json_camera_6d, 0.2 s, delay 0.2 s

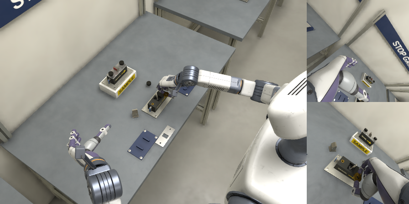R 63 -35 1377, 0 58 82, -84 -45 32, 13, tips 17 26 106, 18 64 108, 6 44 64, -10 41 58, -21 40 52. L -189 87 837, 15 -64 76, 92 -20 -35, 96, tips 15 12 123, 21 -106 124, 4 -106 125, -13 -107 122, -28 -104 102. Camera 1175, 0 -58 -82
{"right": {"position": [0.063, -0.035, 1.377], "rotation": [-0.549, 0.683, -0.481, -0.836, -0.446, 0.320], "gripper": 0.013, "thumb": [0.017, 0.026, 0.106], "index": [0.018, 0.064, 0.108], "middle": [0.006, 0.044, 0.064], "ring": [-0.010, 0.041, 0.058], "little": [-0.021, 0.040, 0.052]}, "left": {"position": [-0.189, 0.087, 0.837], "rotation": [-0.369, -0.744, -0.557, 0.918, -0.196, -0.346], "gripper": 0.096, "thumb": [0.015, 0.012, 0.123], "index": [0.021, -0.106, 0.124], "middle": [0.004, -0.106, 0.125], "ring": [-0.013, -0.107, 0.122], "little": [-0.028, -0.104, 0.102]}}

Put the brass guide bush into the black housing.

{"right": {"position": [0.022, -0.029, 1.382], "rotation": [-0.548, 0.685, -0.480, -0.836, -0.447, 0.318], "gripper": 0.000, "thumb": [0.017, 0.028, 0.105], "index": [0.019, 0.058, 0.106], "middle": [0.006, 0.045, 0.063], "ring": [-0.011, 0.042, 0.057], "little": [-0.021, 0.041, 0.052]}, "left": {"position": [-0.188, 0.087, 0.837], "rotation": [-0.368, -0.744, -0.558, 0.918, -0.195, -0.346], "gripper": 0.096, "thumb": [0.015, 0.012, 0.123], "index": [0.021, -0.106, 0.124], "middle": [0.004, -0.106, 0.125], "ring": [-0.013, -0.107, 0.122], "little": [-0.028, -0.104, 0.102]}}
